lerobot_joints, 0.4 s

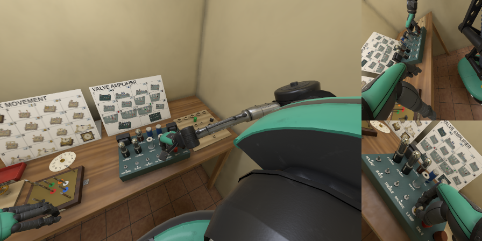R joints 64 75 -99 133 17 -53 77, 375 -200 86, 6 2 -100, 99 14 7, 2, tips 15 38 124, 23 54 125, 6 56 125, -11 43 56, -22 42 51. L joints 100 92 -116 128 108 -50 -52, 315 243 163, 0 0 -100, -26 97 0, 96, tips 15 12 123, 21 -106 124, 4 -106 125, -13 -107 122, -28 -104 102. Torso joints 385. Base. Head -37 42. Camera 73 -50 589, 58 -45 -68, -60 -80 1
{"right_j1.pos": 64.4, "right_j2.pos": 74.9, "right_j3.pos": -99.5, "right_j4.pos": 132.9, "right_j5.pos": 17.2, "right_j6.pos": -52.5, "right_j7.pos": 77.5, "right_grip.pos": 2, "right_thumb_x.pos": 15.0, "right_thumb_y.pos": 37.6, "right_thumb_z.pos": 123.8, "right_index_x.pos": 23.5, "right_index_y.pos": 53.6, "right_index_z.pos": 125.4, "right_middle_x.pos": 6.1, "right_middle_y.pos": 56.1, "right_middle_z.pos": 125.2, "right_ring_x.pos": -10.5, "right_ring_y.pos": 42.9, "right_ring_z.pos": 56.1, "right_little_x.pos": -22.1, "right_little_y.pos": 42.2, "right_little_z.pos": 50.9, "left_j1.pos": 99.8, "left_j2.pos": 92.4, "left_j3.pos": -116.1, "left_j4.pos": 127.6, "left_j5.pos": 108.3, "left_j6.pos": -50.0, "left_j7.pos": -52.2, "left_grip.pos": 100, "left_thumb_x.pos": 15.1, "left_thumb_y.pos": 12.0, "left_thumb_z.pos": 123.1, "left_index_x.pos": 21.1, "left_index_y.pos": -105.7, "left_index_z.pos": 124.2, "left_middle_x.pos": 4.0, "left_middle_y.pos": -106.2, "left_middle_z.pos": 125.3, "left_ring_x.pos": -12.5, "left_ring_y.pos": -106.9, "left_ring_z.pos": 121.5, "left_little_x.pos": -28.1, "left_little_y.pos": -104.4, "left_little_z.pos": 102.2, "t1.pos": 384.9, "forward.pos": 0.0, "left.pos": 0.0, "turn_left.pos": 0.0, "pan.pos": -36.9, "tilt.pos": 42.0}

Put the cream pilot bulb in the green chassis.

{"right_j1.pos": 60.7, "right_j2.pos": 55.1, "right_j3.pos": -94.4, "right_j4.pos": 128.0, "right_j5.pos": 21.0, "right_j6.pos": -97.0, "right_j7.pos": 117.2, "right_grip.pos": 0, "right_thumb_x.pos": 16.1, "right_thumb_y.pos": 50.7, "right_thumb_z.pos": 119.1, "right_index_x.pos": 21.7, "right_index_y.pos": 46.9, "right_index_z.pos": 123.2, "right_middle_x.pos": 5.9, "right_middle_y.pos": 48.9, "right_middle_z.pos": 122.1, "right_ring_x.pos": -9.8, "right_ring_y.pos": 42.3, "right_ring_z.pos": 56.0, "right_little_x.pos": -21.7, "right_little_y.pos": 42.3, "right_little_z.pos": 50.9, "left_j1.pos": 99.8, "left_j2.pos": 92.3, "left_j3.pos": -116.1, "left_j4.pos": 127.5, "left_j5.pos": 108.4, "left_j6.pos": -50.0, "left_j7.pos": -52.2, "left_grip.pos": 100, "left_thumb_x.pos": 15.1, "left_thumb_y.pos": 12.0, "left_thumb_z.pos": 123.1, "left_index_x.pos": 21.1, "left_index_y.pos": -105.7, "left_index_z.pos": 124.2, "left_middle_x.pos": 4.0, "left_middle_y.pos": -106.2, "left_middle_z.pos": 125.3, "left_ring_x.pos": -12.5, "left_ring_y.pos": -106.9, "left_ring_z.pos": 121.5, "left_little_x.pos": -28.1, "left_little_y.pos": -104.4, "left_little_z.pos": 102.2, "t1.pos": 384.9, "forward.pos": 0.0, "left.pos": 0.0, "turn_left.pos": 0.0, "pan.pos": -36.9, "tilt.pos": 42.0}
